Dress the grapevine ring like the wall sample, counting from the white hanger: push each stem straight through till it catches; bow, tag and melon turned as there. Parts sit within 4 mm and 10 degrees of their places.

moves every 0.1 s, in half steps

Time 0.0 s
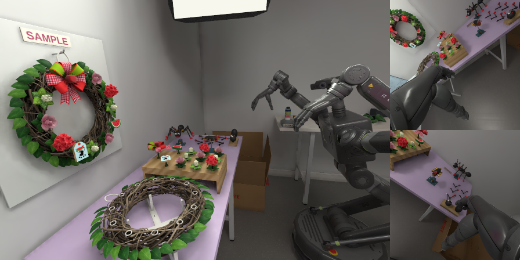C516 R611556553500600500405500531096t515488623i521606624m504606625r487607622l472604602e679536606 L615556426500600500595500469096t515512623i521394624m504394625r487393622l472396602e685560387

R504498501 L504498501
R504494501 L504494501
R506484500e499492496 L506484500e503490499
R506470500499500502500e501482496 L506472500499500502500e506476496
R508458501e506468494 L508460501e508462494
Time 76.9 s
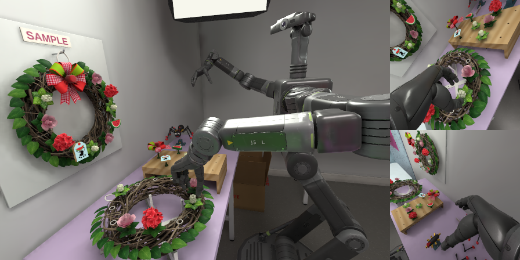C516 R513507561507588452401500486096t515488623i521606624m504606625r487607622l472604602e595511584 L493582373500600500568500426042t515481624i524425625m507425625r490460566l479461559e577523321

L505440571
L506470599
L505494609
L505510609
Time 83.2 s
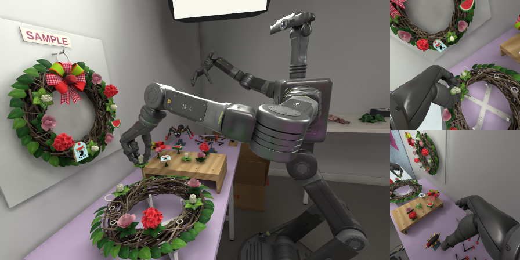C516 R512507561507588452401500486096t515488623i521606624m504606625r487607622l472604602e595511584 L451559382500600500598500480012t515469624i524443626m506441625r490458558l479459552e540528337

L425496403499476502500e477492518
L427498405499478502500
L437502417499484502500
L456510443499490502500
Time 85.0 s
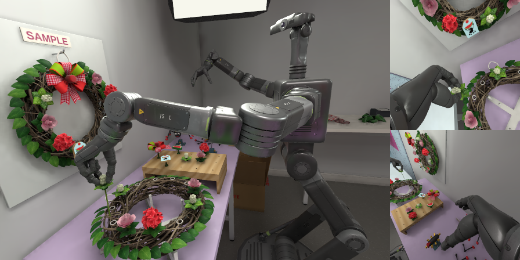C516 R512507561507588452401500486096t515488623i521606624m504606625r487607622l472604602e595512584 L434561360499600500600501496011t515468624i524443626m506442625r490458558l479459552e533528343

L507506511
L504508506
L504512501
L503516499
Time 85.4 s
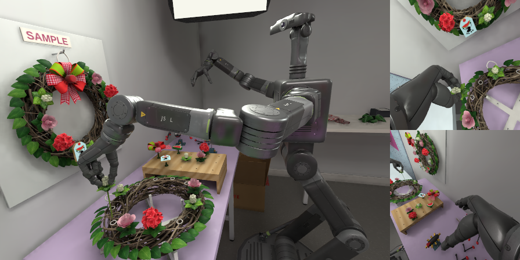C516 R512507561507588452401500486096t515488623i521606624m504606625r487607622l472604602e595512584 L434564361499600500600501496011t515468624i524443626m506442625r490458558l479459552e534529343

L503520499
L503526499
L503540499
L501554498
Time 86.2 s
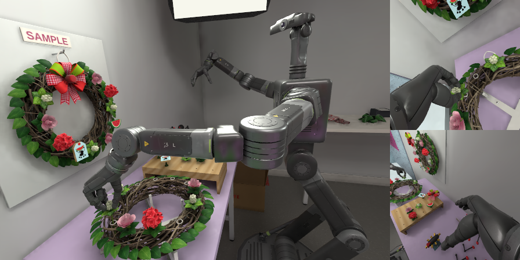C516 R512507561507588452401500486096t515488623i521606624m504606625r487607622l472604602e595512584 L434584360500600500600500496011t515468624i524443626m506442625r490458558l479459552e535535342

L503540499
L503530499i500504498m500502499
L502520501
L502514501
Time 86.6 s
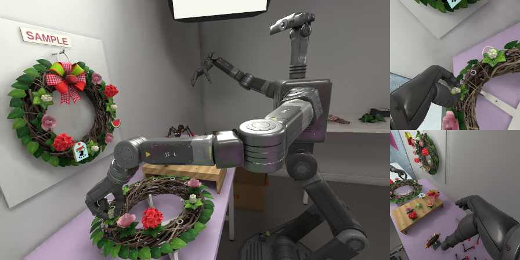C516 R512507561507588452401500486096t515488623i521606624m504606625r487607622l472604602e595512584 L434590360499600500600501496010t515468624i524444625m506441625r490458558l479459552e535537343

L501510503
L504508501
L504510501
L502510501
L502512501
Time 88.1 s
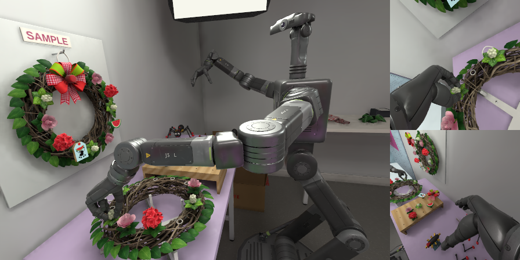C516 R512507561507588452401500486096t515488623i521606624m504606625r487607622l472604602e595512584 L434590360499600500600501496011t514468624i524443625m507441625r490458558l479459552e535537343

Lt500502500i500499500m500498500
Lt500502500i500498500m500497500
Lt500503500i500497500m500497500
Lt501508500i500489500m500491500r500500502l500501502
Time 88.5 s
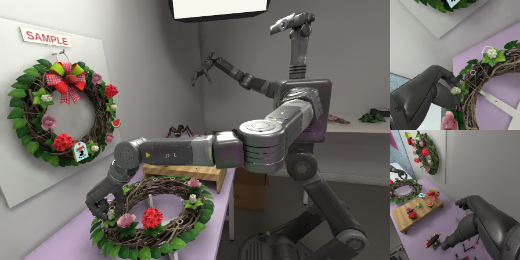C516 R512507561507588452401500486096t515488623i521606624m504606625r487607622l472604602e595512584 L434590360499600500600501496018t514471624i524440625m507437625r490458558l479459552e535537343

Lt501510500i500486500m500489500r500500504l500501503
Lt501507500r500501503
Lr500500502
Lr500500502l500500502
Lr500500502
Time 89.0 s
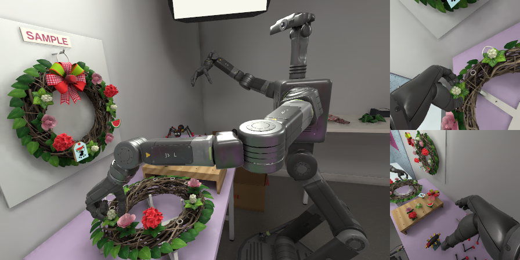C516 R512507561507588452401500486096t515488623i521606624m504606625r487607622l472604602e595512584 L434590360499600500600501496038t515480624i524427625m507427625r490459562l478460556e535537343

Li499500500r500500502
L504496501r500500502l500500502e496492501
L504486501r500500502
L502468501
L504450514r500501501l501500501
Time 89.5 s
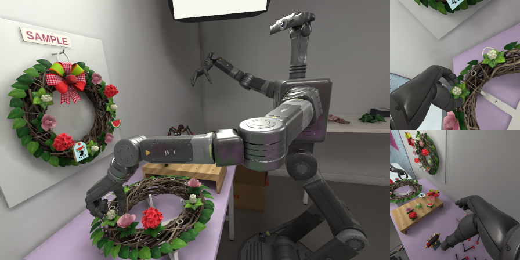C516 R512507561507588452401500486096t515488623i521606624m504606625r487607622l472604602e595511584 L434589360499600500600501496038t515480624i523427625m507427625r490459565l478460558e535536343

L506428538499496502500r500501501
L510430571499492504500l501501501
L513448597498488506500
L517472618498488506500
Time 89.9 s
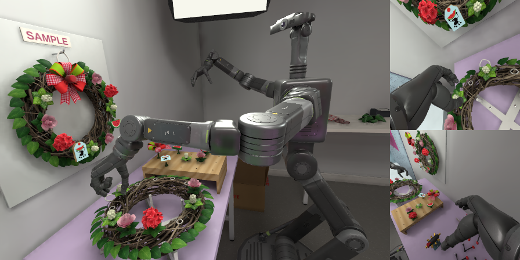C516 R512507561507588452401500486096t515488623i521606624m504606625r487607622l472604602e595511584 L434577369498600500600502499038t515480624i523427625m507427625r490460566l479461560e534533343

L517486624498488506500
L517490624500486506500e466498537
L516492622499486508500
L517490624499484508500
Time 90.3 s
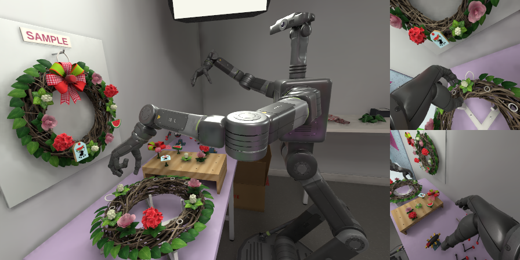C516 R512507561507588452401500486096t515488623i521606624m504606625r487607622l472604602e595511584 L437574396492600498599508510038t515480624i523427625m507427625r490460566l479461560e528533350

L518492622499484508500
L517492624499484508500
L516492622497484508500e452500585
L516492622498484506500e453494596
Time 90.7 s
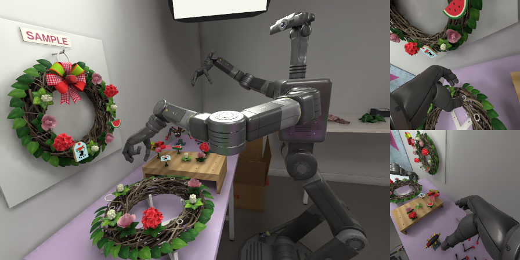C516 R512507562507588452401500486096t515488623i521606624m504606625r487607622l472604602e595511584 L439573420487599496597513520038t515480624i523427625m507427625r490460566l479461560e518534364

L515490623499484508500
L516492622499486508500
L516492622497486508500
L516492622498486506500
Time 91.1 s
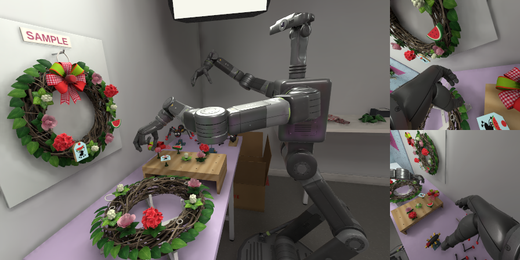C516 R512507562507588452401500486096t515488623i521606624m504606625r487607622l472604602e595511584 L441571444483598493594518530038t515480624i523427625m507427625r490460566l479461560e511534385

L516492620500486506500e487496625
L517492618500488506500e496490625
L516492615497488508500e506488627
L515498600498490506500
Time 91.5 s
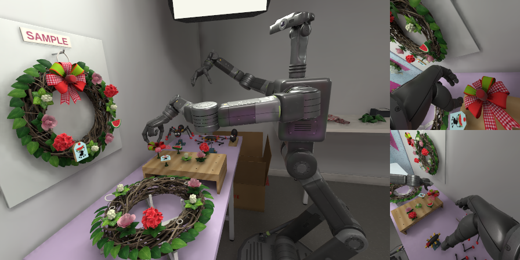C516 R512507562507588452401500486096t515488623i521606624m504606625r487607622l472604602e595511584 L444570468480597491590522538038t515480624i523427625m507427625r490460566l479461560e509533409

L511498573
L505498540501498503500
L502500513
hold
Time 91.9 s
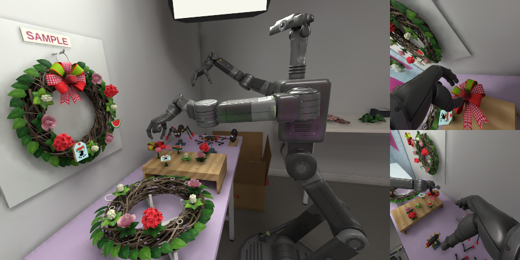C516 R513507562507588452401500486096t515488623i521606624m504606625r487607622l472604602e595512584 L445570479478597489588524540038t515480624i523427625m507427625r490460566l479461560e511533421

hold
hold
hold
hold
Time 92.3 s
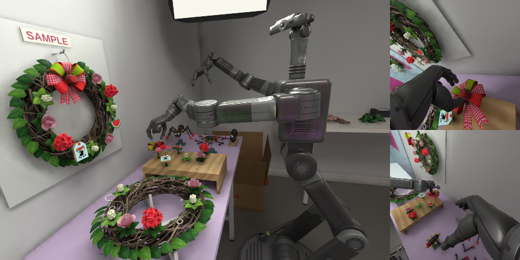C516 R512507562507588452401500486096t515488623i521606624m504606625r487607622l472604602e595512584 L444571479478597490588524540038t515480624i523427625m507427625r490460566l479461560e511533421

hold
L502498494
hold
hold
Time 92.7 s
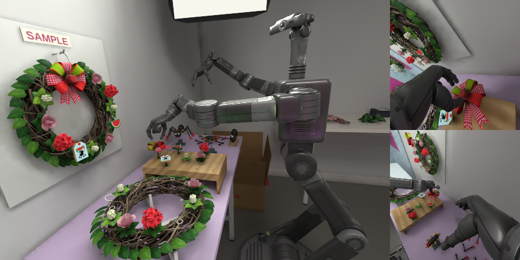C516 R512507562507588452401500486096t515488623i521606624m504606625r487607622l472604602e595512584 L445571479478597490588524540038t515480624i523427625m507427625r490460566l479461560e511533421

hold
hold
L501514498500498500500t500495500i500505500m500505500
L499528497
L499538497i500505500m500505500
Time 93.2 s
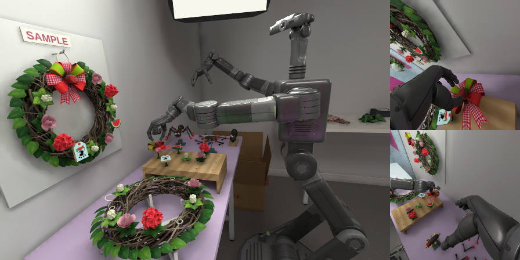C516 R513507562507588452401500486096t515488623i521606624m504606625r487607622l472604602e595512584 L444573479478597489588524541031t515476624i523431625m507431625r490460566l479461560e511534421

L499534497t500496500i500505500m500505500
L501522496i500505500m500505500
L501508496t500496500i500505500m500505500
Lt500496500i500505500m500505500
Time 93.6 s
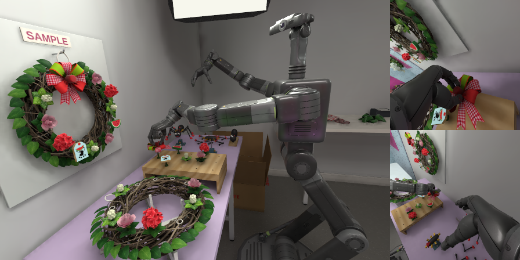C516 R512507562507588452401500486096t515488623i521606624m504606625r487607622l472604602e595512584 L444578479478597489588524541022t515473624i523436625m507436625r490460566l479461560e511537422

Lt500501500i500505500m500506500
Lt500498499i500501499m500501499
Lt500493498i500501499m500502498r500500498l500499498
Lr500500497l500500497
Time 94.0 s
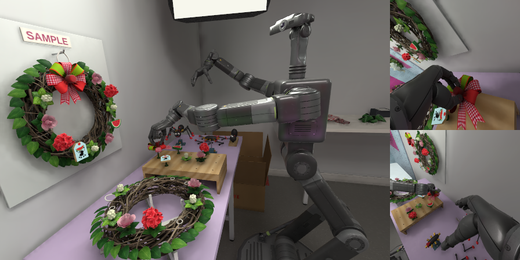C516 R513507562507588452401500486096t515488623i521606624m504606625r487607622l472604602e595512584 L444578478478597489588524541019t515473624i524438625m507438625r490460565l479461559e511537422

hold
Li499502499r500500497l500500498
Lr500500497l501499498
Ll501499498
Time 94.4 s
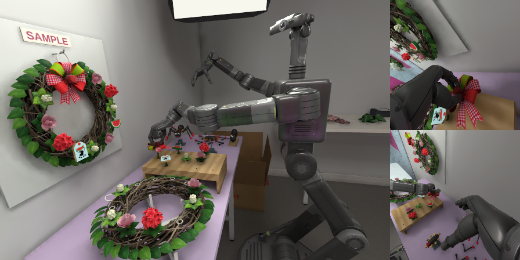C516 R512507562507588452401500486096t515488623i521606624m504606625r487607622l472604602e595512584 L444579479478597489588524541019t515471624i523438625m507438625r490460562l479461556e511537422

hold
Li500502500r499499499l500499498
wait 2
L501480496t501495499r500499499
L501458496
L501424496e498456499
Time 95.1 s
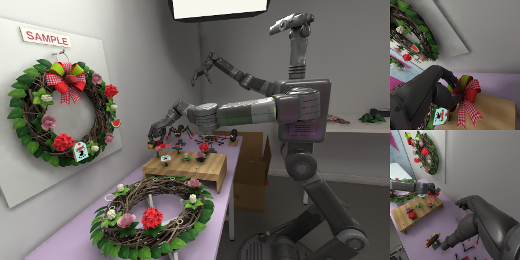C516 R512507562507588452401500486096t515488623i521606624m504606625r487607622l472604602e595512584 L444577478478597489588524541018t515471624i523438625m507438625r490459559l479459553e511536421

L501398496
L501380492500502500500
L501382484500506500500
L493402451500512500500
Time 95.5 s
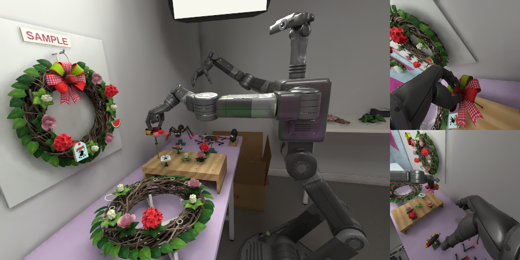C516 R513507562507588452401500486096t515488623i521606624m504606625r487607622l472604602e595511584 L444555477478597490589524540018t516471624i523438625m507438625r490459559l479459553e511525420

L487428415500516500500e488472409
L480456385500516500500e487488382
L480472379502518501500e496492374
L479482377502520501500
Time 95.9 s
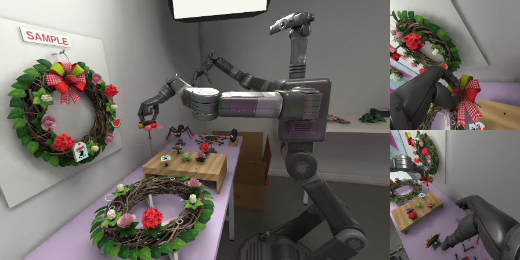C516 R512507562507588452401500486096t515488623i521606624m504606625r487607622l472604602e595511584 L440544459477597493592524530018t516471624i523438625m507438625r490459559l479459553e509521399

L479486381500520500500
L480484379500520500500
L481486382500522500500
L480484379500522500500
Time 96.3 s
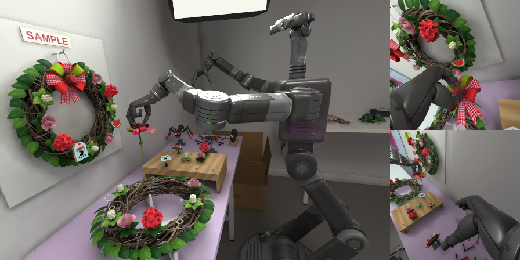C516 R512507562507588452401500486096t515488623i521606624m504606625r487607622l472604602e595511584 L437542439476597496595525518018t516471624i523438625m507438625r490459559l479459553e513523376

L479484377500522500500e537504405
L478484378500520500500e540502414
L480484379502520501500e542502421
L481484382502520501500e538504433
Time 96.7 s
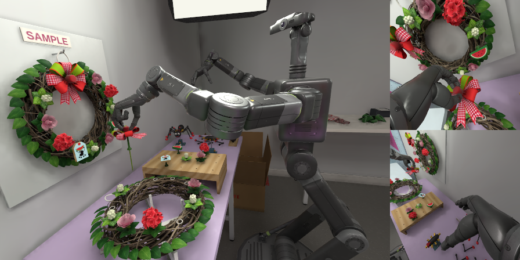C516 R512507561507588452401500486096t515488623i521606624m504606625r487607622l472604602e595511584 L432539412476597500597524502018t516471624i523438625m507438625r490459559l479459553e521524359

L480484379500520500500e537504441
L479488381500518500500e533504454
L479494381500516500500e528504461
L481516388500516500500e529508465
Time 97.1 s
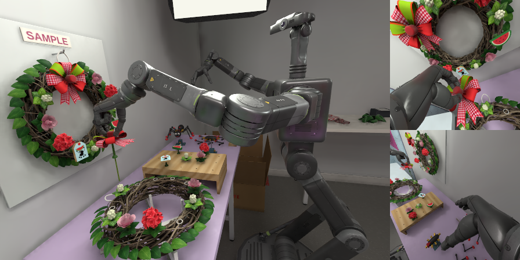C516 R512507561507588452401500486096t515488623i521606624m504606625r487607622l472604602e595511584 L428537389476597503597524490018t516471624i523438625m507438625r490459559l479459553e528524349

L484538404499514502500
L491548438
L497542472t499496499i500502499
L502524494
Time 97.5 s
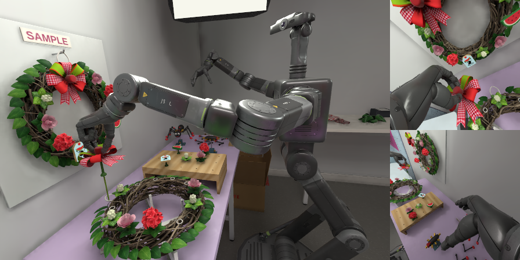C516 R512507561507588452401500486096t515488623i521606624m504606625r487607622l472604602e595511584 L426544375476597505596525484017t516471624i523438625m507438625r490459559l479459553e532527345

hold
hold
hold
hold
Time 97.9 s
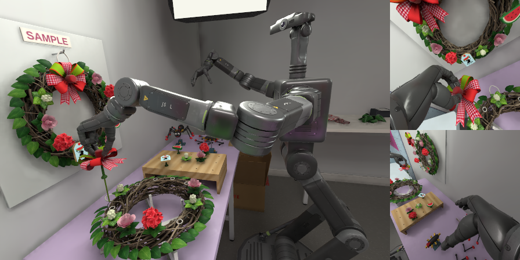C516 R512507561507588452401500486096t515488623i521606624m504606625r487607622l472604602e595511584 L426546375476597504596525484017t515471624i524439625m507438625r490459559l479459553e532528345

L503498499500502500500
hold
L506500500
L508504501
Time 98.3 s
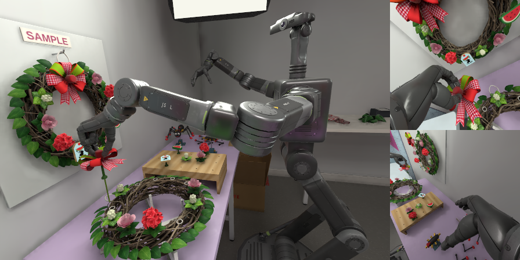C516 R512507561507588452401500486096t515488623i521606624m504606625r487607622l472604602e595511584 L426547375476597505595525483017t515471624i524439625m507438625r490459559l479459553e532528344

L508510501500502500500
L506516500
L504524501500502500500
L502530501t501495499
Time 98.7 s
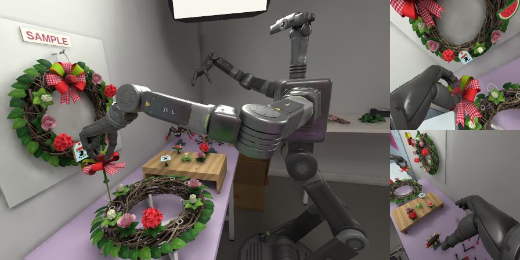C516 R512507561507588452401500486096t515488623i521606624m504606625r487607622l472604602e595511584 L427551375476597505595525482017t515471624i524439625m507438625r490459559l479459553e534529343

L499544502
L499554502
L499564502
L499566502
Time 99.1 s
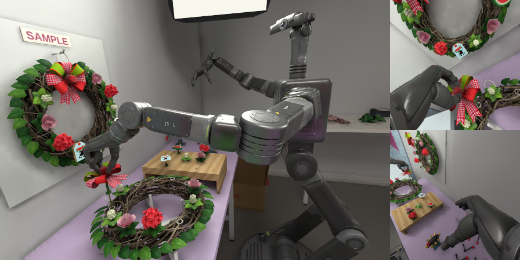C516 R512507561507588452401500486096t515488623i521606624m504606625r487607622l472604602e595511584 L426561375476597505595525482017t515470624i524439625m507438625r490459559l479459553e534532343

L499560502
L499552502
L499540502
L502530501
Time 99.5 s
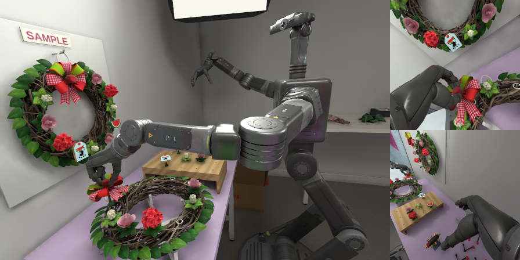C516 R512507561507588452401500486096t515488623i521606624m504606625r487607622l472604602e595511584 L426573376476597505595525482017t515470624i524439625m507438625r490459559l479459553e535536343

L502520501
L502514501
L502512501e497496501
L502512501
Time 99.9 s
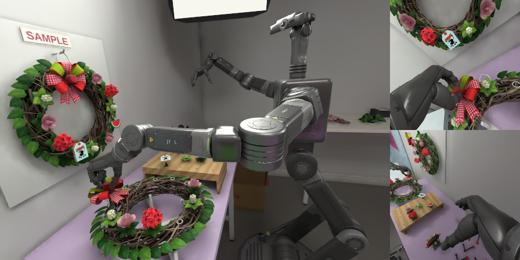C516 R513507561507588452401500486096t515488623i521606624m504606625r487607622l472604602e595511584 L426575376476597505595525482016t515470624i524439625m507438625r490459559l479459553e535536343

L503514499
L503516499
L503518499
L503516499
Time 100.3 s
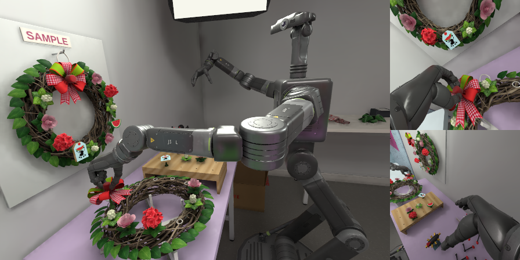C516 R513507562507588452401500486096t515488623i521606624m504606625r487607622l472604602e595511584 L426575376474597506595526482017t515470624i524438625m507438625r490459559l479459553e535536343

L503506499
L500498500
L500496500
hold
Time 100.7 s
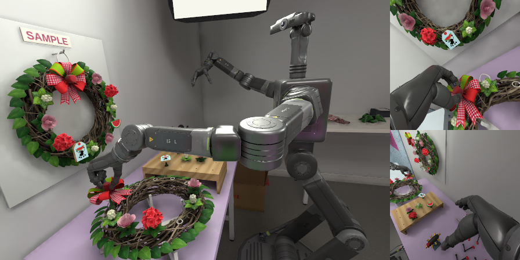C516 R512507561507588452401500486096t515488623i521606624m504606625r487607622l472604602e595511584 L426575376476597505595525482017t516470624i524438625m507438625r490459559l479459553e535536343

hold
L503496499t500497500
Lt500499500i500501500m500501500
L503494499t500501500i500499500m500499500
L502490501t500501500m500498500
L502476501t500502500i500498500m500498500
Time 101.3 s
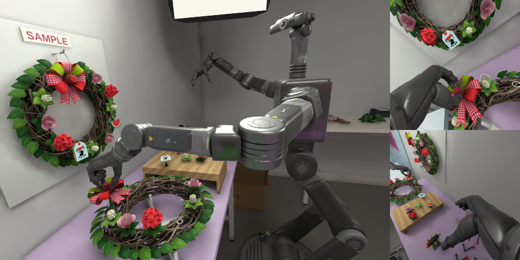C516 R512507561507588452401500486096t515488623i521606624m504606625r487607622l472604602e595511584 L426574376476597505595524482020t515472624i524437625m507436625r490459559l479459553e535535343

L504460506500498500500t500503500i500497500m500497500
L518450536501490498500t500506500i500493500m500493500r500500501l500500501
L531454572501482496500t500511500i500488500m500488500r500501503l500502502
L543472603502474494500t500515500i500484500m500484500r500502503l500502503
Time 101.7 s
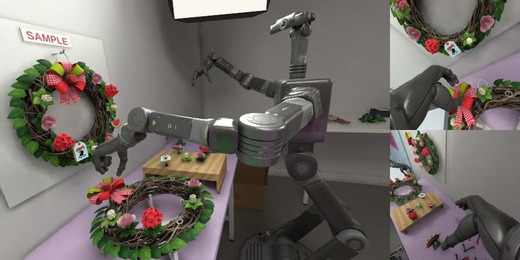C516 R512507561507588452401500486096t515488623i521606624m504606625r487607622l472604602e595511584 L429566384477597504597523490039t515481624i524427625m507426625r490459561l478460555e534533343

L546496613502470494500t500513500i500486500m500486500r500502503l501502503
L547510615503468492500i500491500r500500502
L547516615503466492500t500504500r500500502l501500502e457506553
L548516613503466492500r500500502e450504566
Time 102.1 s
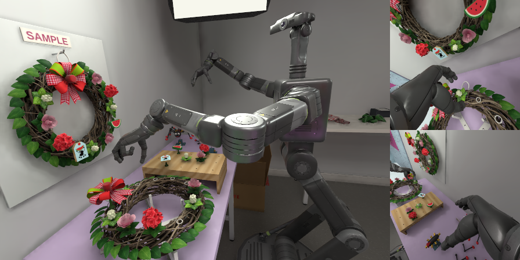C516 R512507562507588452401500486096t515488623i521606624m504606625r487607622l472604602e595511584 L438568407481598500598519512061t515491624i524415625m507415625r490460564l479462558e527535351

L548516613503464492500r500500502e448508578
L549516616503462491500l500500501e444510595
L547516615503460491500r500499501e447510607
L546516615503462492500l500500501e453508613
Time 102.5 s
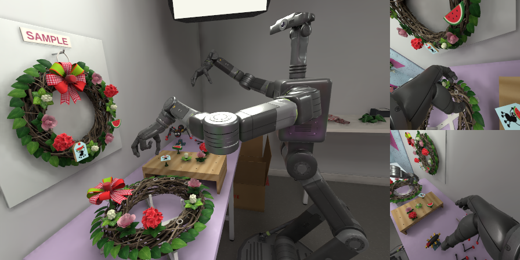C516 R512507562507588452401500486096t515488623i521606624m504606625r487607622l472604602e595511584 L447572429487599499592513537062t515492624i524415625m507415625r490460566l479461559e517536368

L547518615503462492500
L548518613503462492500
L549518612503462491500
L549516612503464491500
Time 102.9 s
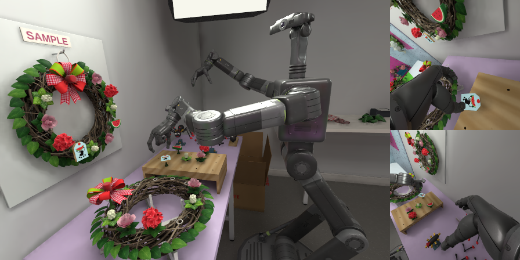C516 R512507562507588452401500486096t515488623i521606624m504606625r487607622l472604602e595511584 L455575449491600498582508557062t515492624i524415625m507415625r490460566l479461559e510539392

L549516612503464492500e499496635
L547518611503466492500e507472629
L547516611504468495500e514460632
L547518609504470493500e526462634
